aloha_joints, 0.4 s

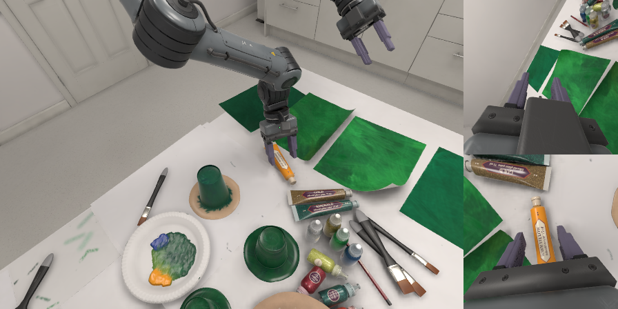R joints 65 12 -116 82 -57 -43 5, 446 -93 48, 35 -17 -92, -42 -91 0, 60. L joints 6 41 -31 123 -12 -46 -9, 526 149 300, 81 -30 -51, -59 -35 -72, 44. Torso joints 529. Base. Camera 724 -496 659, -50 39 -77, 69 72 -9
[0.110, 0.720, -0.547, 2.138, -0.207, -0.810, -0.157, 0.47, 1.130, 0.218, -2.028, 1.429, -1.002, -0.752, 0.085, 0.64, 0.529, 0.000, 0.000, 0.000]

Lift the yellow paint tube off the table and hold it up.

[0.258, 0.854, -0.760, 2.140, -0.110, -0.798, -0.869, 0.47, 1.103, 0.200, -2.058, 1.338, -0.909, -0.723, 0.007, 0.64, 0.529, 0.000, 0.000, 0.000]
